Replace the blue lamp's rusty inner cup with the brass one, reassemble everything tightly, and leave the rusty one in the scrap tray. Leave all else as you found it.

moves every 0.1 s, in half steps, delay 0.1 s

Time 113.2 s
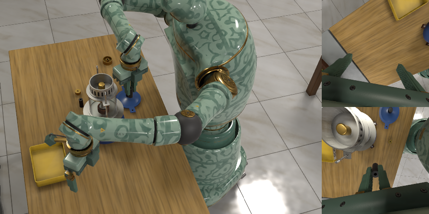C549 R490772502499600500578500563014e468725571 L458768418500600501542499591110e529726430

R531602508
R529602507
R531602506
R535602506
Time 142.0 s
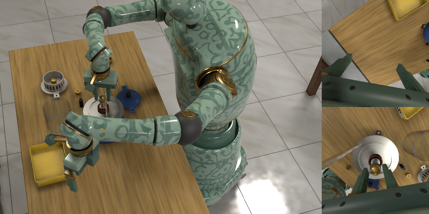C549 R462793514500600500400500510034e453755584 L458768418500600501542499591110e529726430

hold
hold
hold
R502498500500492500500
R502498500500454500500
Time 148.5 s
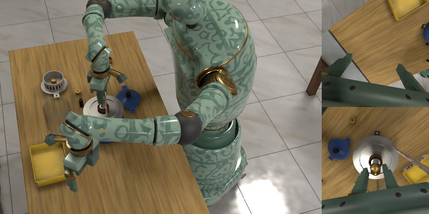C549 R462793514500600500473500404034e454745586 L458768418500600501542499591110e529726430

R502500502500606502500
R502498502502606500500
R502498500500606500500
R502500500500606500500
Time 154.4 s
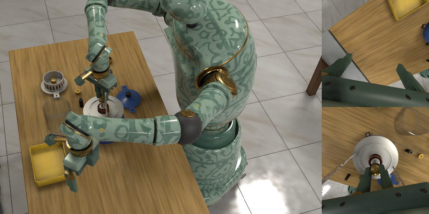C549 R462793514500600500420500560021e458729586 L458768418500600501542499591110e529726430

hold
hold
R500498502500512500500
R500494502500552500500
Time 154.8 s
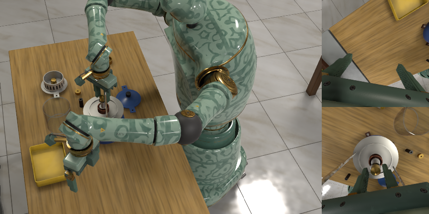C549 R462793514500600500421500561034e458729586 L458768418500600501542499591110e529726430

R500490500502588500500
R502492500502602500500
R502496500500608502500
R502500500500608502500
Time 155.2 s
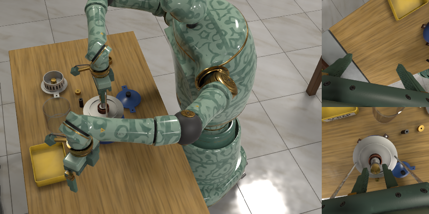C549 R462791514500600500475500597034e458729586 L458768418500600501542499591110e529726430

R502500502500606500500
R500500502500606500500
R500500500500606502500
R502498500500606502500
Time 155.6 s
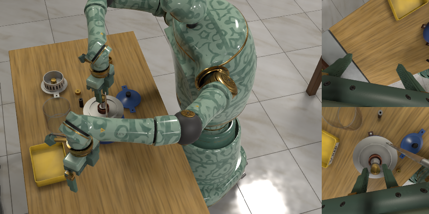C549 R462792514500600500553500585034e457731586 L458768418500600501542499591110e529726430

R502498500500606500500e494518501
R502500500500606500500
R500502500500606500500
R502500500500606502500
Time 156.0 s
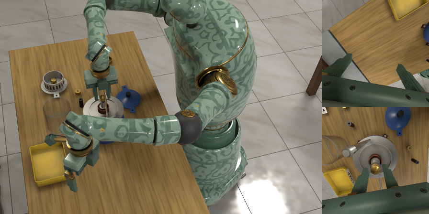C549 R462792514500600500598500519034e456734586 L458768418500600501542499591110e529726430

R502498500500606502500
R502500502500608500500
R502502502502606500500
R500500500502606500500
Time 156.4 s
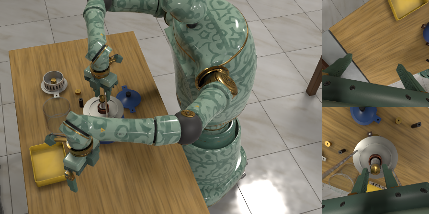C549 R462792514500600500581500441034e455736586 L458768418500600501542499591110e529726430

R502498500500606500500
R502500500500606502500
R502500500500608502500e496520497
R502500500500606500500
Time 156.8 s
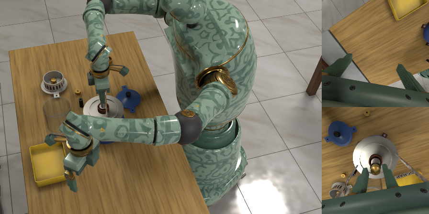C549 R462792514500600500512500401034e455739586 L458768418500600500542499591110e529726430

R502500502500606500500
R502500502502606500500
R502500500502606500500
R500500498500606502500e497526495
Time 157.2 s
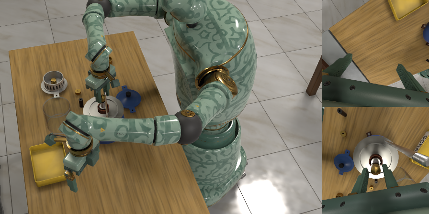C549 R462792514500600500435500424034e454744586 L458768418500600501542499591110e529726430

R500500500500604502500
R502500502500606500500
R502500500500596500500
R502500500500556500500
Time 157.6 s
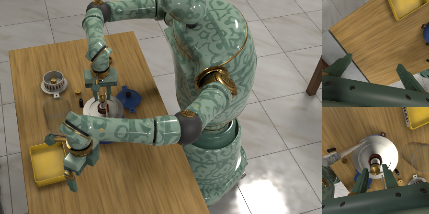C549 R462792514500600500400500494034e453749585 L458768418500600500542500591110e529726430

hold
hold
R502500500500500500466
hold
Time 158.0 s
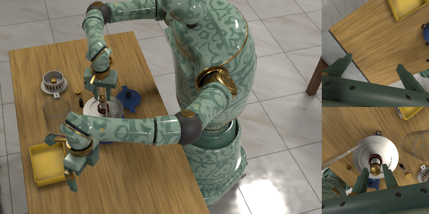C549 R462792514500600500401500510033e453751585 L458768418500600501542499591110e529726430

R502498500
hold
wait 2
R502498500500488500500
R502496500500448500500
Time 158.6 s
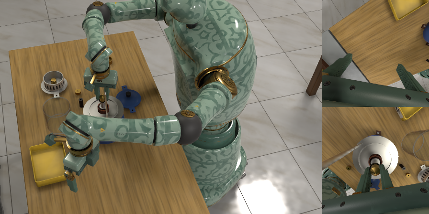C549 R462792514500600500400500509022e453751585 L458768418500600501542499591110e529726430

R502496500500412500500
R502494500500398500500
R502494500500394500500
R502494500500394500500
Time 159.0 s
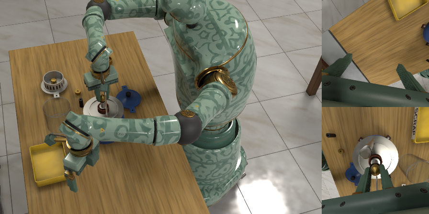C549 R462792514500600500416500446022e454747585 L458768418500600500542499591110e529726430

R502496500500392498500
R502496502500394498500
R500498502500396500500
R500498500498394500500
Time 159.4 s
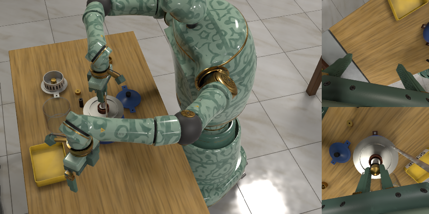C549 R462792514500600500482500402022e454741586 L458768418500600501542499591110e529726430

R502496500498394500500
R502494502500394500500
R502494500500392500500
R500498500500394500500
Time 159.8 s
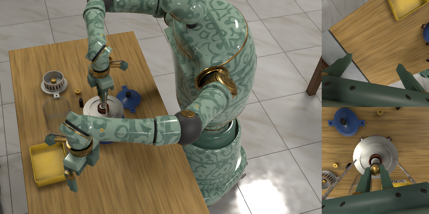C549 R462792514500600500560500420022e455737586 L458768418500600500542499591110e529726430

R500498500500396500500
R502496500500392498500
R502494500498394498500
R500496502498394500500
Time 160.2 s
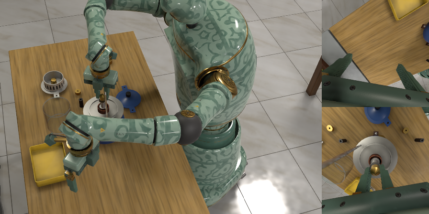C549 R462791514500600500599500489022e456733586 L458768418500600501542499591110e529726430

R500494502500392500500
R500494500500394500500
R502496500500394500500
R502496500500394500500
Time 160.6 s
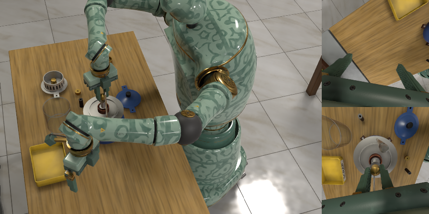C549 R462791514500600500576500566022e457731586 L458768418500600501542499591110e529726430

R502494500500396498500
R500494500500394498500
R502496502500392500500
R502496502500394500500
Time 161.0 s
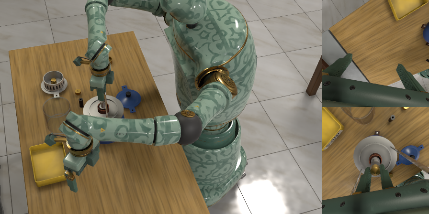C549 R462790514500600500504500600022e458728586 L458768418500600501542499591110e529726430

R500494500500394500500
R500496500500394500500
R502498500500404500500
R502498500500444500500
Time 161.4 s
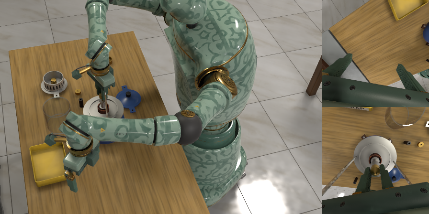C549 R462789514500600500425500566022e459726586 L458768418500600501542499591110e529726430

hold
hold
R500496502
R491482506500508500500
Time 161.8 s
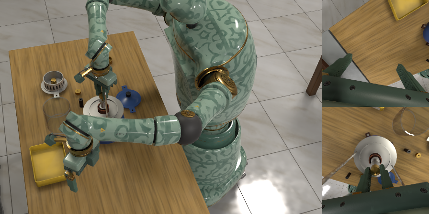C549 R462789514500600500420500560022e459726586 L458768418500600501542499591110e529726430

R479468514500518500500
R469468525500526500500
R459474533500532500500
R454480540500536500500
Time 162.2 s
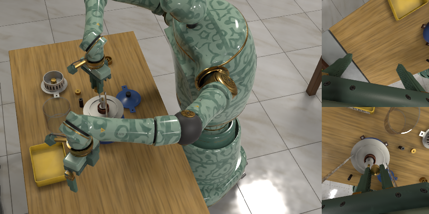C549 R456783518500600500430500571022e459724589 L458768418500600501542499591110e529726430

R455486545500536500500
R458494549500536500500
R464502552500534500500
R468510555500536500500
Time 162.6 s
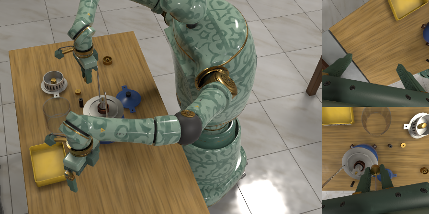C549 R446781528500600500453500588022e457723598 L458768418500600501542499591110e529726430

R475518557502536500500
R482526556502534500500
R486532552500534500500
R491536551500536500500
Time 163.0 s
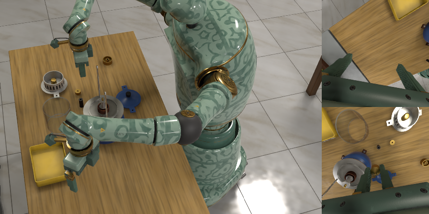C549 R440786540500600500478500598022e455725610 L458768418500600501542499591110e529726430

R493538550500536500500
R497542548502534500500
R502546545502534500500
R504548543500536500500
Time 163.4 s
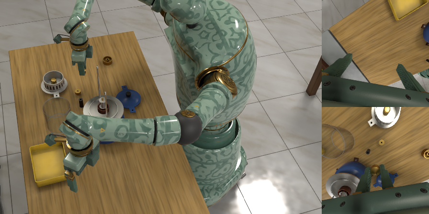C549 R439796551500600500505500600022e454730620 L458768418500600501542499591110e529726430

R505550542500536500500
R507550540500536500500
R507550538500534500500
R509552538500534500500
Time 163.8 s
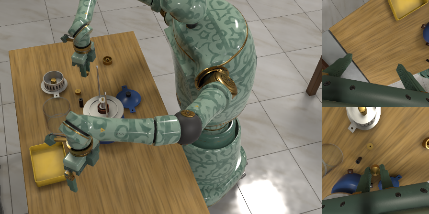C549 R440807560500600500533500594022e454737629 L458768418500600501542499591110e529726430

R510550536500534500500
R510552534502536500500
R508554532502536500500
R510556532500536500500
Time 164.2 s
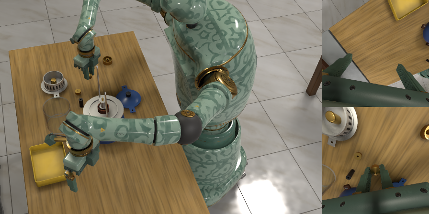C549 R442819568500600501557499582022e454744636 L458768418500600501542499591110e529726430

R511556530500534502500
R506554521500526502500
R504550513500516500500
R503536507500508500500
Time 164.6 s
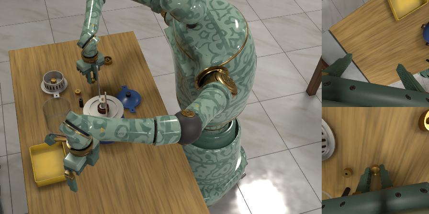C549 R443832573500600500574500567022e455752641 L458768418500600501542500591110e529726430

R502522502
R502510500
hold
hold
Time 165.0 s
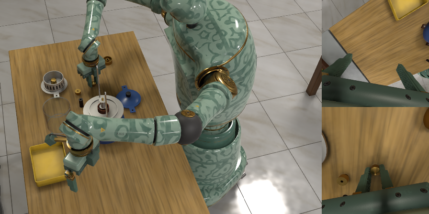C549 R444836574500600500576500565022e455755641 L458768418500600500542500591110e529726430

R500500500500500500517
hold
hold
R502498500
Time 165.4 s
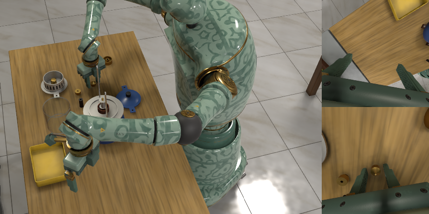C549 R444837574500600500576500565039e455755641 L458768418500600500542499591110e529726430

R502484500
R500458500
R503434492500498500500
R508416479500494500500
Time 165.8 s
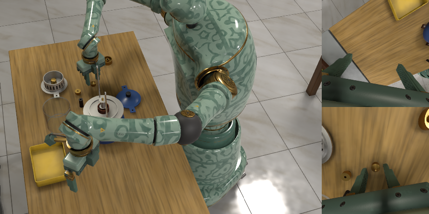C549 R444830573500600500576500566039e455753641 L458768418500600500542500591110e529726430

R508406467500490500500
R509400461500490498500
R508400457500490498500
R508400455500490500500
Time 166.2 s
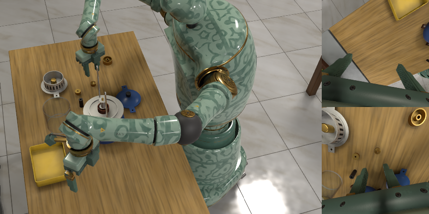C549 R445809566500600500571500571039e455743638 L458768418500600500542500591110e529726430

R509402453500490500500
R507402450500488500500
R508404447500488500500
R510408443500490500500
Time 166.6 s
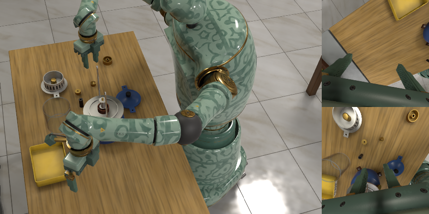C549 R447785554500600500564500577039e456727626 L458768418500600500542500591110e529726430

R511412439500490500500
R512416435500490500500
R517422428498490500500
R523432421498490500500
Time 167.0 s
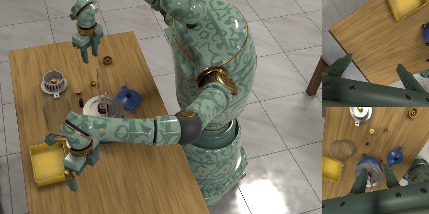C549 R449768541500600500558500581039e458719615 L458768418500600500542500591110e529726430

R530454414500490502500
R539482410500488502500
R542516416500488500500
R540550434498490500500
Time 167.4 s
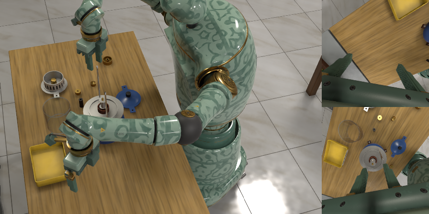C549 R457761521500600501551499586039e463713595 L458768418500600500542500591110e529726430

R530566459498494502500
R513566484
R502560498498498500500
R500558502
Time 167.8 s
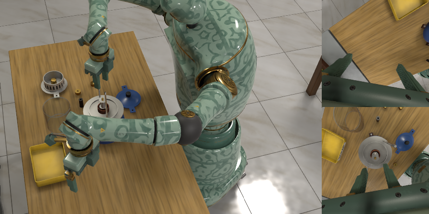C549 R462774514500600500547500588039e462720586 L458768418500600500542500591110e529726430

R500558502500500500500
R502558500
R502556500
R500554502
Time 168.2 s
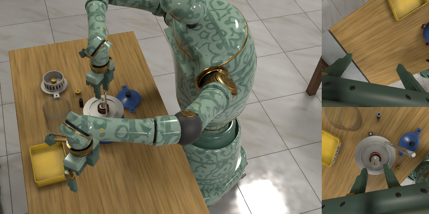C549 R462787514500600500547500588039e459727586 L458768418500600501542499591110e529726430

R500550502
R500540502
R502522500
hold
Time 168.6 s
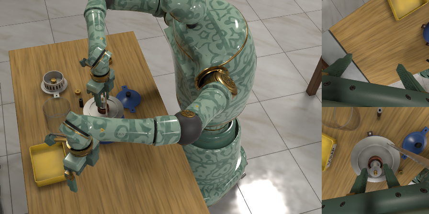C549 R462798514500600500547500588039e457733586 L458768418500600501542499591110e529726430

R502500500
R502500500500500500461
hold
hold
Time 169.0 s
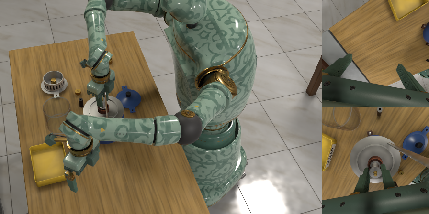C549 R462798514500600500547500588027e456734586 L458768418500600501542500591110e529726430

hold
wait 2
R500476502
R502454502
R502442500
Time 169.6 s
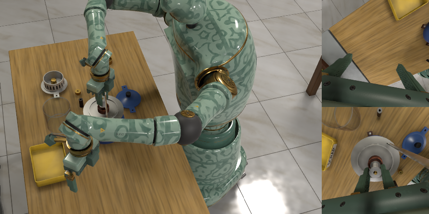C549 R462795514500600500547500588026e457733586 L458768418500600501542499591110e529726430

R502440502
R506438511
R513438527
R523448553
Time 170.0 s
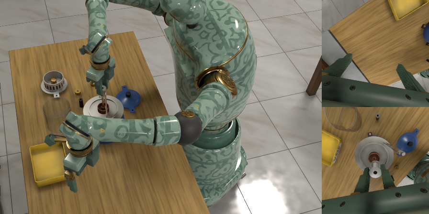C549 R463782516500600500547500588026e459725588 L458768418500600501542499591110e529726430

R532462579
R530482593
R521504597
R507530595
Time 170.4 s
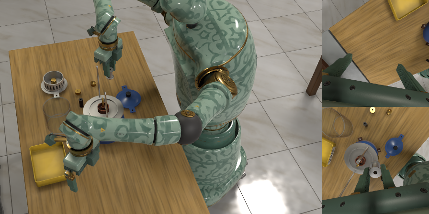C549 R468775533499600499547501588026e458720603 L458768418500600501542499591110e529726430

R495554584
R482572568
R471582550
R465588536
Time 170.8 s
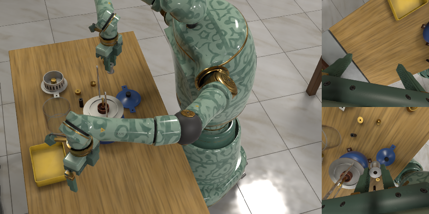C549 R466788550500600500547500588026e456726620 L458768418500600501542499591110e529726430

R462590530
R462590521
R459590515
R458592509
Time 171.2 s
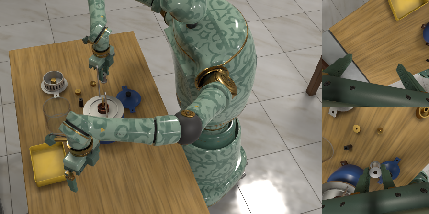C549 R457809555500600500547500588026e453738626 L458768418500600500542500591110e529726430

R462588507
R473576503
R484560501
R494540499
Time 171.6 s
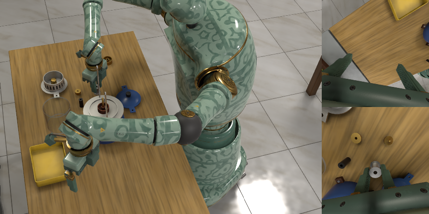C549 R450827557500600500547500588026e451749626 L458768418500600500542500591110e529726430

R500522500
R502510500
hold
hold
R500500500
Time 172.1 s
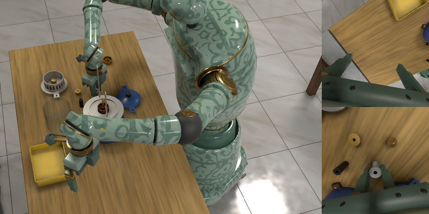C549 R449832557500600500547500588026e450752625 L458768418500600500542500591110e529726430

hold
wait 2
R502500500500500500518
hold
R500498500
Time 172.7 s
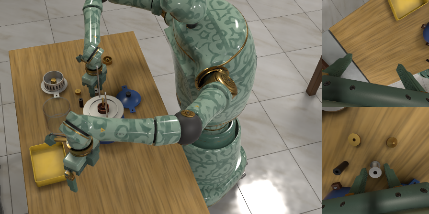C549 R449832557500600500547500588044e450752625 L458768418500600500542499591110e529726430

hold
hold
R502482500
R502462502
